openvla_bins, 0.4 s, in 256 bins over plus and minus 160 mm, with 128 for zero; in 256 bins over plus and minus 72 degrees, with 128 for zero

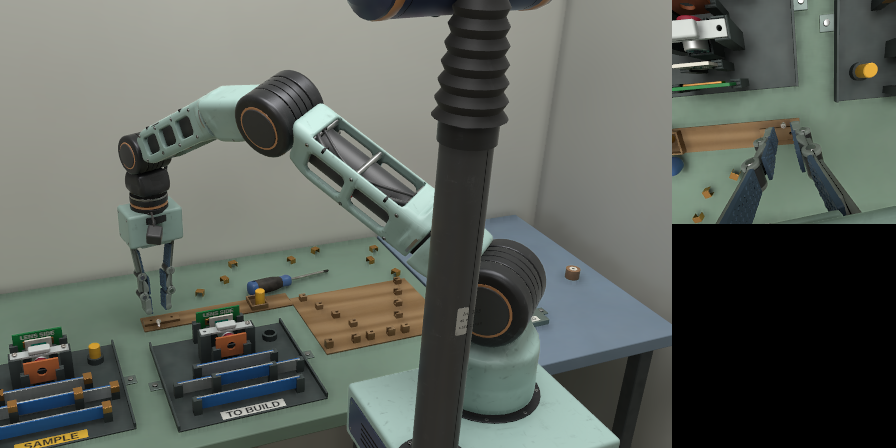R -321 134 1435, -3 90 43, -85 20 -49, 22. Base. Camera 803, 3 -90 -43

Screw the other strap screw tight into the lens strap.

128 142 135 128 128 128 41 128 128 128
